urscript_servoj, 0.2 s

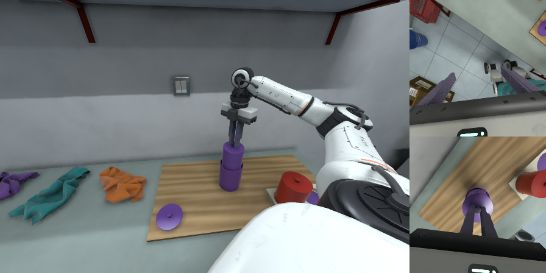R joints 89 87 -70 100 -86 109 -72, 365 -503 256, 0 0 -100, -100 8 0, 16. L joints 139 62 -98 109 125 -115 54, 330 299 411, 0 0 -100, 0 -100 0, 128. Torso joints 386. Base. Head -47 31. Camera 131 -66 579, 58 -63 -51, -74 -68 0
servoj([1.5485, 1.5206, -1.2164, 1.7471, -1.5097, 1.8988, -1.2515]) # right
rq_move(223) # right
servoj([2.4306, 1.0808, -1.7102, 1.9071, 2.1888, -2.0059, 0.9378]) # left
rq_move(0) # left
set_torso([0.386])
set_base([0.000, 0.000, 0.0000])
set_head([-0.8265, 0.5393])

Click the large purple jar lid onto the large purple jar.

servoj([1.5112, 1.5395, -1.2373, 1.7658, -1.5159, 1.8397, -1.2544]) # right
rq_move(255) # right
servoj([2.4307, 1.0817, -1.7103, 1.9077, 2.1885, -2.0060, 0.9377]) # left
set_base([0.000, 0.000, 0.0004])
